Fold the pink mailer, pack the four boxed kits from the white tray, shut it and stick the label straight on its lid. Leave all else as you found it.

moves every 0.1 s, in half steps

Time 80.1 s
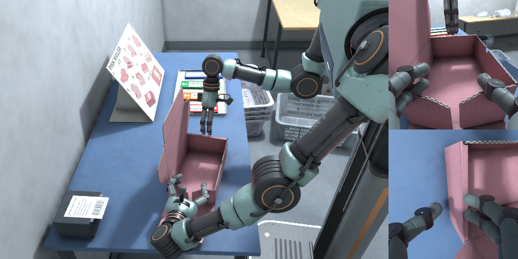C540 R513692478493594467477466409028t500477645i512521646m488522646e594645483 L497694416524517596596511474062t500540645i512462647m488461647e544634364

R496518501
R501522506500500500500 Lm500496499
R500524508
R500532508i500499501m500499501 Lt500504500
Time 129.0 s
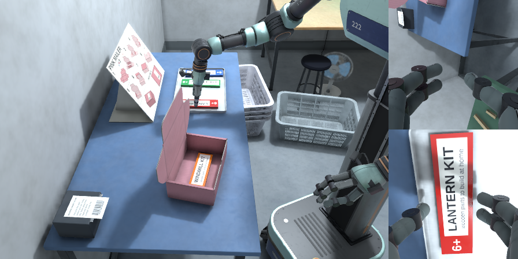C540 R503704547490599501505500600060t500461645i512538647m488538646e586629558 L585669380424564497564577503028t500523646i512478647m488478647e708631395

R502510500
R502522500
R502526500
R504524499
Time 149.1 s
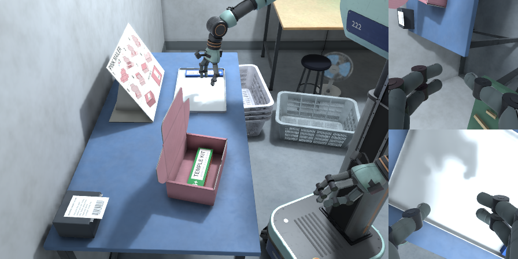C540 R516691569485599493457500590059t500462645i512538647m488538647e594596589 L585669380424564497564577503028t500523646i512478647m488478647e708631395

R483510641500544500500
R487512642502546500500
R492512629502542502500
R494510620502540502500
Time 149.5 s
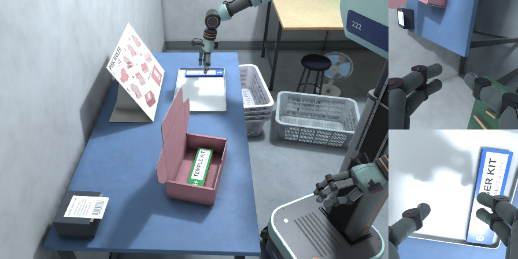C540 R513694600483599498489500599059t500462645i512538647m488538647e592599587 L585669380424564497564577503028t500523646i512478647m488478647e708631395

R496508589502530500500
R499504541502514500500
hold
R503498497502500500500
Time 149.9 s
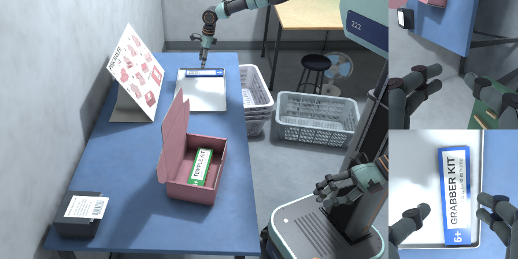C540 R512695612483599500503500600059t500462645i512538647m488538647e588603583 L585669380424564497564577503028t500523646i512478647m488478647e708631395

hold
hold
hold
hold
R501498496
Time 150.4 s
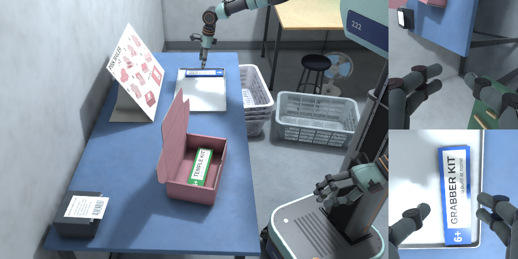C540 R512695612484599501503500600059t500462645i512538647m488538647e588603583 L585669380424564497564577503028t500523646i512478647m488478647e708631395

hold
hold
hold
R510526500
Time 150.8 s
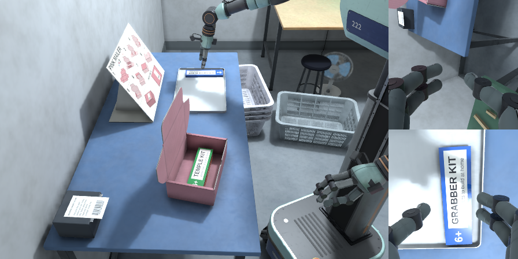C540 R512695611484599501503500600059t500462645i512538647m488538647e588603583 L585669380424564497564577503028t500523646i512478647m488478647e708631395

R517552502
R515556503
R509544502
R506534501
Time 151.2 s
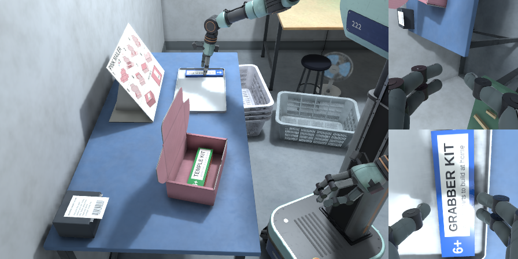C540 R515706612483599500503500600059t500462645i512538647m488538647e585611577 L585669380424564497564577503028t500523646i512478647m488478647e708631395

R504526499
R502514498
hold
Rm500501500
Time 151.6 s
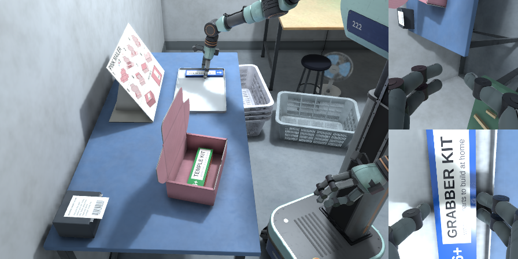C540 R515710612483599501503499600059t500462645i512538647m488538647e582613574 L585669380423564497564577503028t500523646i512478647m488478647e708631395

hold
Rt500504500i500496500m500496500
Rt500507500i500493500m500493500
Rt500508499i500494499
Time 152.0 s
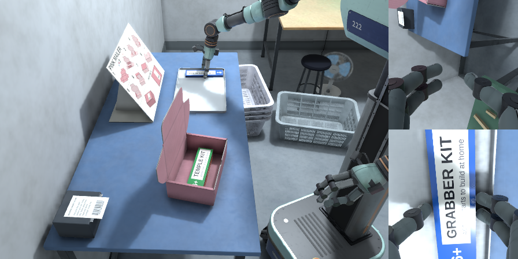C540 R515710612484599502503499600055t500464645i512535647m488537646e582613574 L585669380423564497564577503028t500523646i512478647m488478647e708631395

Rt500518496i500486497m500484498
Rt500528491i500478494m500477495
Rt500529490i500475494m500475494
Rt500530489i500473493m500473493
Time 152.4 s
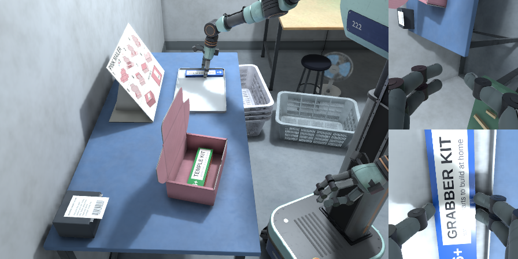C540 R515710612483599502503499600048t500469644i512533646m488534646e582613574 L585669380423564497564577503028t500523646i512478647m488478647e708631395

hold
R503498497
R503476497
R502452498
R501436487500496500500
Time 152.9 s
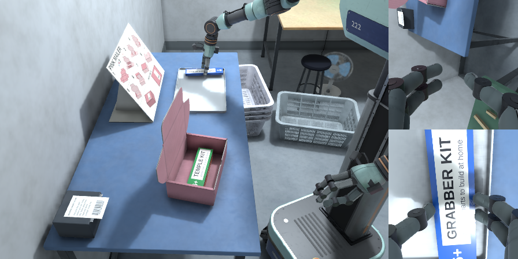C540 R515705612484599501503499600047t500469644i512533646m488533646e586610578 L585669380424564497564576503028t500523646i512478647m488478647e708631395

R504434470498492500500
R507446439498482500500
R506460408498470500500
R508474383500462500500
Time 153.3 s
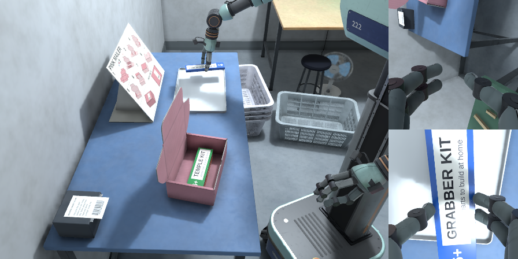C540 R515695600483599499490499599047t500469644i512533646m488533646e593597588 L585669380423564497564577503028t500523646i512478647m488478647e708631395

R508480371500460500500
R513484366498458500500
R515484367498458500500
R520486370498462498500
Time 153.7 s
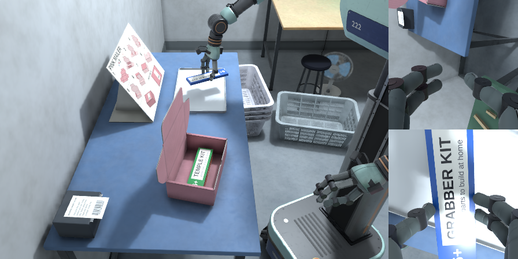C540 R518691572484599494460499592047t500469644i512533646m488533646e593592590 L585669380424564497564577503028t500523646i512478647m488478647e708631395

R522488370498462498500
R524490370500462500500
R522490370500464500500
R518488371498466500500
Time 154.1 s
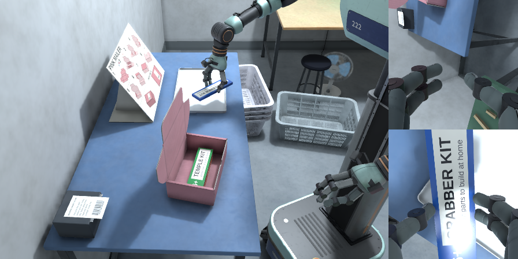C540 R523689544487599490436499577047t500469644i512533646m488533646e598608584 L585669380424564497564577503028t500523646i512478647m488478647e708631395

R512488370498466500500
R505490370500466500500
R501490367500466500500
R497488367500468500500
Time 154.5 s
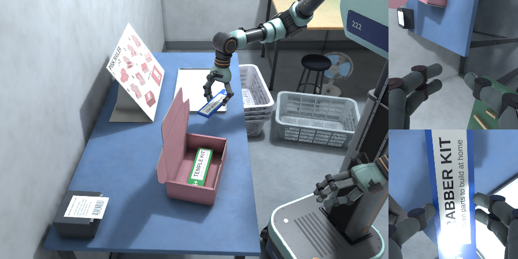C540 R524688515490599486418500558047t500469644i512533646m488533646e600632561 L585669380424564497564577503028t500523646i512478647m488478647e708631395

R495488368500468500500
R494488366500468500500
R495488370500470500500
R487490370500472500500
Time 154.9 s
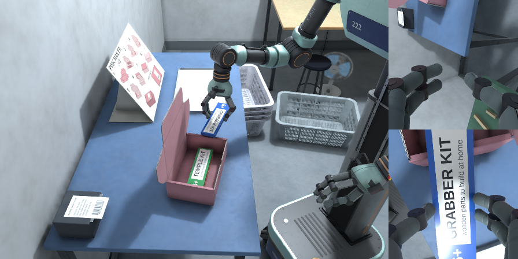C540 R522685487494599484407500537047t500469644i512533646m488533646e597644527 L585669380424564497564577503028t500523646i512478647m488478647e708631395

R476494374500478500500
R462496379500486500500
R450500386500492500500
R439502385
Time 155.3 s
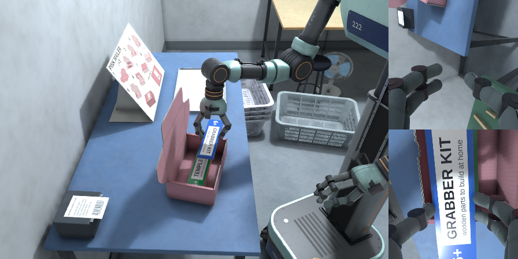C540 R514685460496599484403501525047t500469644i512533646m488533646e589639500 L585669380424564497564577503028t500523646i512478647m488478647e708631395

R442502398
R463500435498500502500
hold
R501498504
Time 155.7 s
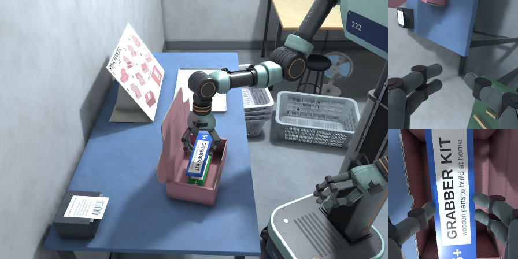C540 R506686445496599484403500524047t500469644i512533646m488533646e580632489 L585669380424564497564577503028t500523646i512478647m488478647e708631395

hold
R501506504
R501540504
R501570504
